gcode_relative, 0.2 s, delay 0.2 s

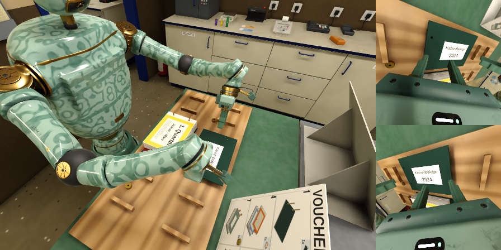R 623 -106 106, 2 47 -88, 4 -88 -47, 50. L 621 108 105, 4 -47 -88, 3 -88 47, 50. Base. Camera 702 -407 609, -29 63 -72, 90 43 2

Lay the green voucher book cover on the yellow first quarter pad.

T1 G91 G1 X0.4 Y0.6 Z-19.2
T2 G91 G1 X0.4 Y0.2 Z-19.4 A0.0 B0.1 C-0.6 S49.6
